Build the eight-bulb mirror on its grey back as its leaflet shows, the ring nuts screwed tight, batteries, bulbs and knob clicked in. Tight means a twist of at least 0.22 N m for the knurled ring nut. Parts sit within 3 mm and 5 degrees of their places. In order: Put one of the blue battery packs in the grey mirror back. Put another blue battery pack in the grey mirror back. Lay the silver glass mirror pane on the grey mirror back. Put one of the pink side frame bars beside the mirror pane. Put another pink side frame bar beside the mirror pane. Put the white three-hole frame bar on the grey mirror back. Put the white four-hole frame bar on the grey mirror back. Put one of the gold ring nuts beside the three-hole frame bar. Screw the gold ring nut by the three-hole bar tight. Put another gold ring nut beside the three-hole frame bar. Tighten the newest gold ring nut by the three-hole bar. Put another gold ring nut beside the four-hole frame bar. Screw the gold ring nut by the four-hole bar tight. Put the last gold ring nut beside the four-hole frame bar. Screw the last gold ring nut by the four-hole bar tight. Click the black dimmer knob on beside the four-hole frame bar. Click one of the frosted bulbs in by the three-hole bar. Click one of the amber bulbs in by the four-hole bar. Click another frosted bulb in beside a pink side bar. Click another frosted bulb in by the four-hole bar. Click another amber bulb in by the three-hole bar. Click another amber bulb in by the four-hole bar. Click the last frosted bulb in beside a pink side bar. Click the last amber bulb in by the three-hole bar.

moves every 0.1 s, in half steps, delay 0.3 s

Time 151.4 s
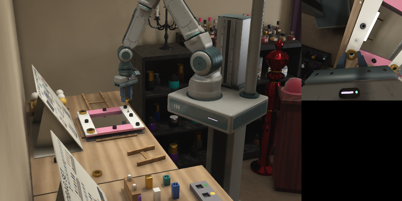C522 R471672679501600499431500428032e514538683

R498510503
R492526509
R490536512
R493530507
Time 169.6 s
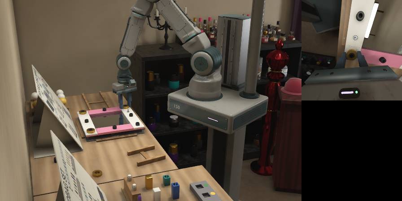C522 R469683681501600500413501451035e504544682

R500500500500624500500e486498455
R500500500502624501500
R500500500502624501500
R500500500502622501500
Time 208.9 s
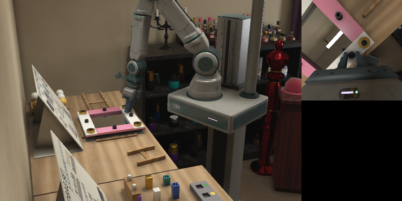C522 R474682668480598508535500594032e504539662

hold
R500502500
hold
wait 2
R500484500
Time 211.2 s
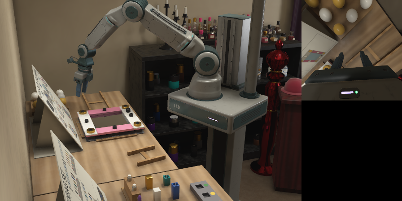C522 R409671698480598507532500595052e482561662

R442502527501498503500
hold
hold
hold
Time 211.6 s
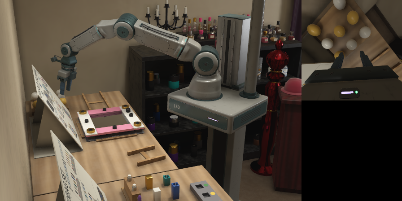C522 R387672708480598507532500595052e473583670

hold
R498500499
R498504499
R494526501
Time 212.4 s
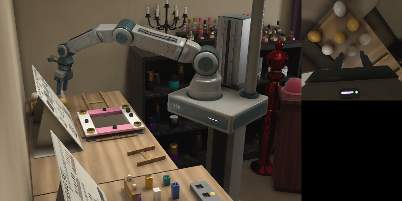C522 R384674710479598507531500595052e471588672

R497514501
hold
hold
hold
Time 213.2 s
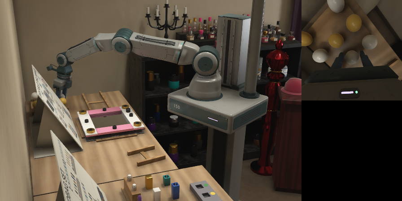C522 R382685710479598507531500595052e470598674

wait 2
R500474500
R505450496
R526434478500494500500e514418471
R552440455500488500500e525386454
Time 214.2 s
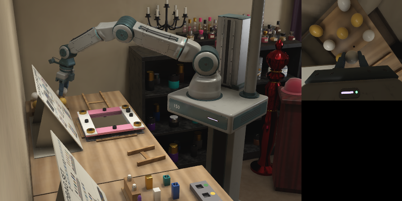C522 R388673704478597506526500597037e472583669

R577490390501482498500
R572492387501482498500
R566496383499482497500
R559500381498482499500
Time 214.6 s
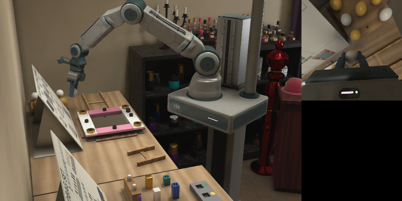C522 R405668685478598503514500599037e482561658

R552504379498482499500
R545506377500482500500
R533512386501484498500
R521518400500486500500
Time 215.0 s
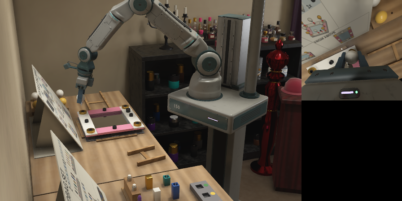C522 R418668661478598500501500600037e491550647

R510514440
R503506476
R501500498498500499500
hold
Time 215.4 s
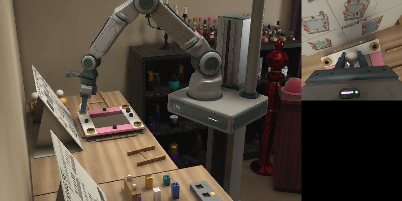C522 R425670639478598498490499600037e495547637

hold
R508512505501500498500
R516524508
R515528507
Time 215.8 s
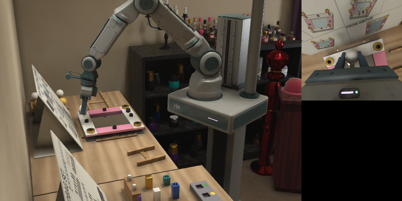C522 R425671638479598498490500600037e495547636

R506522502
R500520500
R500522500
R500526500
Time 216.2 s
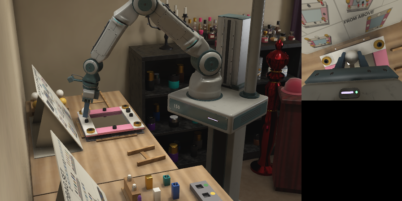C522 R427675639480598498490500600037e494549636

R500524500
R500526500
hold
hold
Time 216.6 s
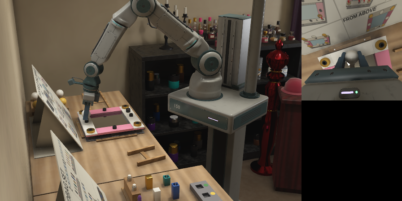C522 R427677639479598498490500600037e492550637

R500510500
R502500501
R502496501
hold
hold
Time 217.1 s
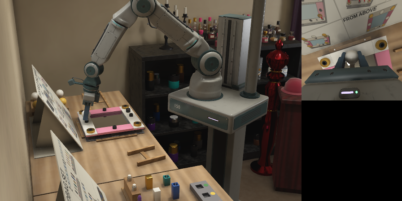C522 R427678639479598498490500600037e492551637

R502498501499500497513
hold
hold
hold
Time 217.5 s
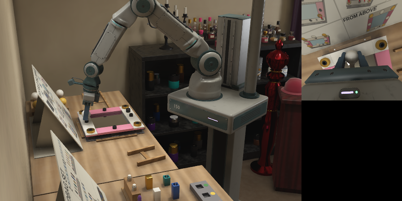C522 R427678639479598498490500600038e492550637

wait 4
R501502498
hold
hold
hold
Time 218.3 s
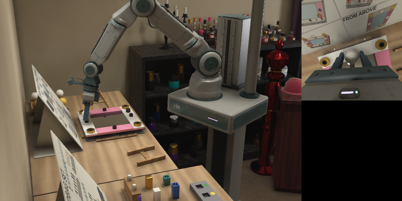C522 R427677639480598498490500600050e492550637

R500464500
R502432494
R519424467502492501500
R541446436500482500500
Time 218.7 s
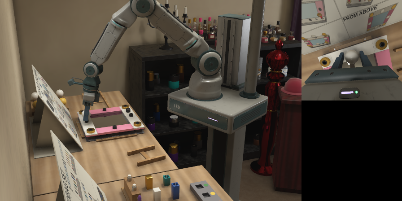C522 R427678639480598498490500600050e492550637

R559470405500472500500
R570484391500470500500
R576498382500468500500
R576504382500470500500
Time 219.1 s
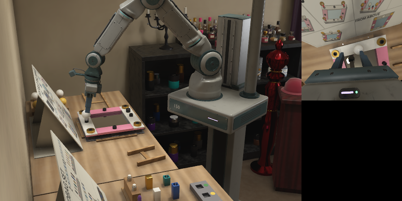C522 R432665631480598496482500598050e501543634

R574508384500470500500
R576510382500470500500
R576512382498468499500
R576514382498468499500
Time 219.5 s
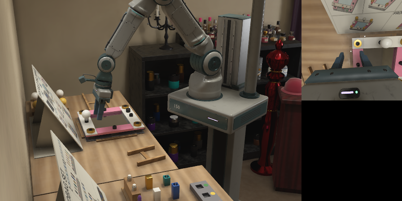C522 R447664607481598492462500592050e510538626

R574514384500470500500
R574516384500470500500
R570516391500472500500e531514444
R559516407498476499500e526516452
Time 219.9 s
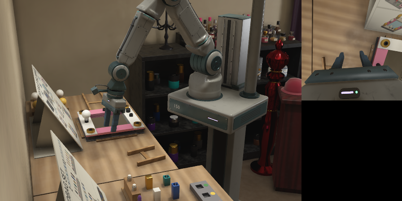C522 R462666584483598488442500582050e516538617

R537508443498484499500e517510470
Re504504491
hold
R499500502
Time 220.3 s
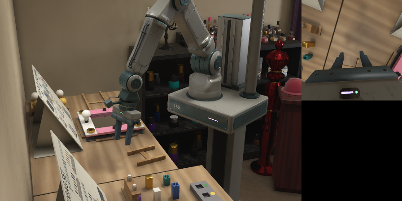C522 R476670563486598485428500570050e522540606

hold
B497500500
B488500501
B475500501
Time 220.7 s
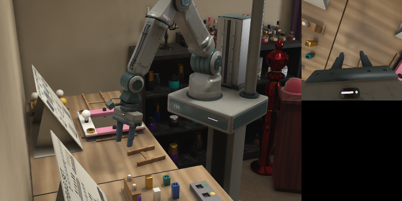C522 R476670562486598485427500569050e523541604

B462500502
B451500503
B442500503
B435500504
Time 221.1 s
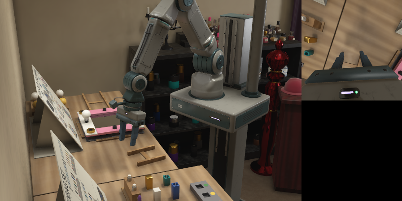C522 R481670567486598485427500569050e526541607

B431500504
B431499504
B434500503
B440500502
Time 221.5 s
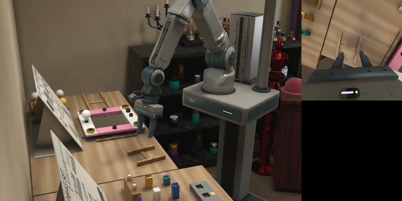C522 R498670583486598485427500568050e542541623

B447500500
B457500501
B470500501
B484500501
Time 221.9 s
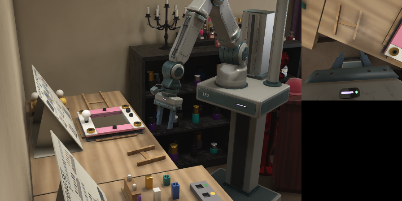C522 R517670601486598484426500568050e561541642

B495500498
B500500489
B501500476
R499500502 B500500462
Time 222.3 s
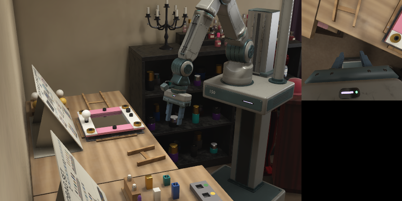C522 R525669609486598484426500567050e571541651

R498500503 B500500451
B500500442
R499500502500502500500 B500500434
B500500427
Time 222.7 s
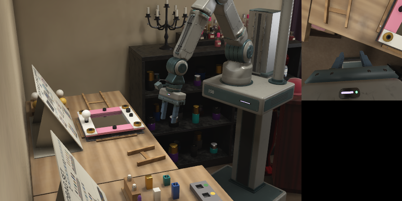C522 R518670615485598486431500572050e568541654

B500500421
R499500502 B500500417
B500500414
B500500414
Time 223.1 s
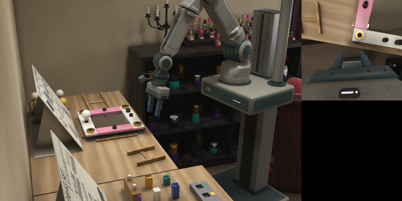C522 R502670636483598489446500584050e559541663

B500500415
B501500419
B501500424
B500500432
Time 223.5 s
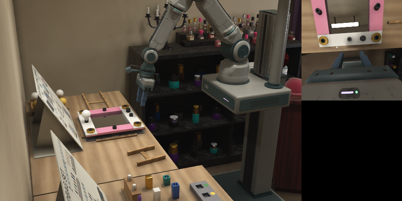C522 R488670666481598493468500595050e549541679

B500500440
B500500450
R499500497 B500500461
R499500497 B500500473
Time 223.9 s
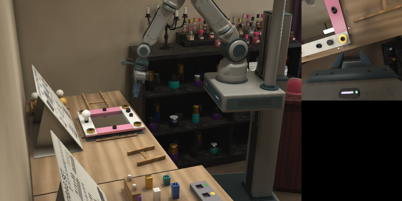C522 R481670693480598497488500599050e544541694

B500500486
R501500498500498500500 B503500494
B511500495
B524500489
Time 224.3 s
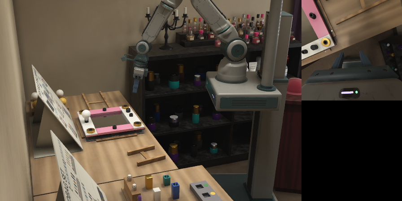C522 R480670707479598499498500600050e543541703

B538499482
B549499475
B558498471
B564498469
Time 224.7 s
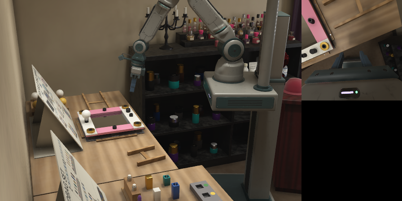C522 R475670710479598499499500600050e539541705

B569498466
R499500502 B570498467
B569498467
B564498469
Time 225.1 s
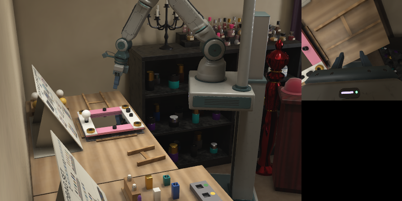C522 R451670723479598501508500600050e516541712

B557498473
B548499478
B537499484
R502498497 B524499490
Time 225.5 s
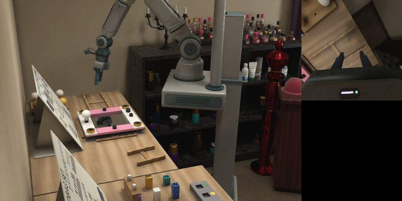C522 R426670739480598503517500599050e489541722

B511499494
hold
hold
hold
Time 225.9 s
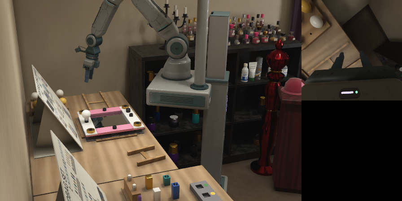C522 R413670748480598504521501598050e474541730

hold
R483502468500474500500 B500500500
R467504433500446500500
R452506405500426500500
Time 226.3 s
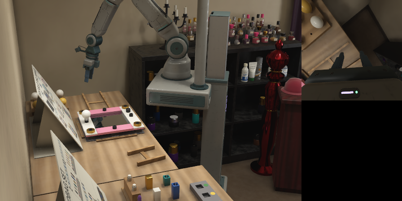C522 R414670748480598504521500598050e474541730

R446508394500416500500
R444508388499410502500
R444508388499408502500
R445506389499410502500
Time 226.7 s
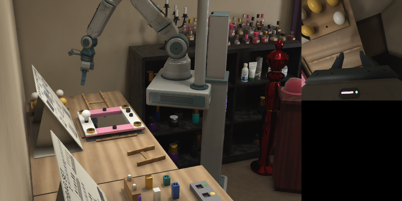C522 R407670734480598496483500599050e472542730

R447506390499410502500
R452506398499418502500
R460506415499430502500
R477504447499456502500
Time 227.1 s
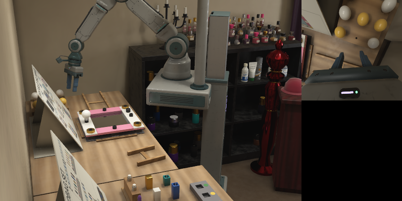C522 R395672711486598485428500569050e464550732

R491500480
R498498499500498500500
hold
hold
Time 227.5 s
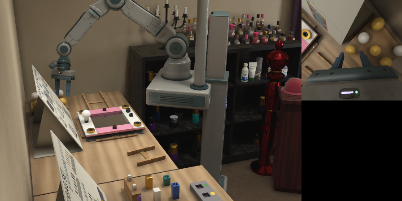C522 R389673697493598480406500533050e457559731

hold
hold
hold
R502500501
hold
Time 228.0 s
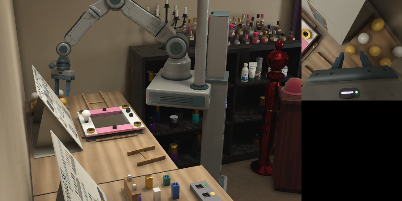C522 R389673697493598480406500534050e456559731

hold
hold
R500524493
R499548487
R500560486
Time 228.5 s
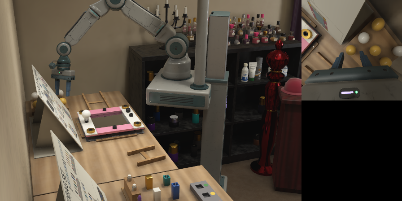C522 R389673697493598480406500534050e457559731

R499550487
R500530493
R499514497
hold
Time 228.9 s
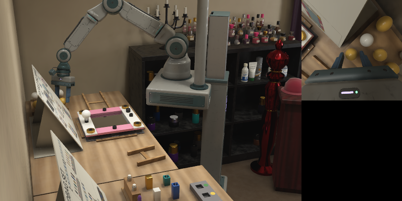C522 R388682695493598480406500534050e453564730

hold
R500498500500500500460
R500500500500500500460
R500500500500500500462
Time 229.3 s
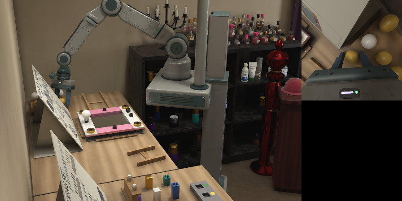C522 R388684694493598480406500534050e452566729

hold
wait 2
R500474500
R504450498
R530438479499502502500
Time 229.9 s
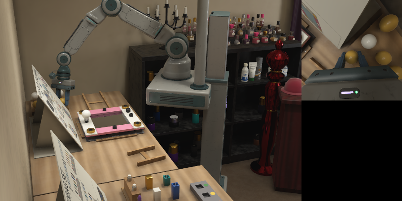C522 R388684694493598480406500534037e452566729

R563448457
R590460437500504500500
R604472427501504498500
R611484424499504497500
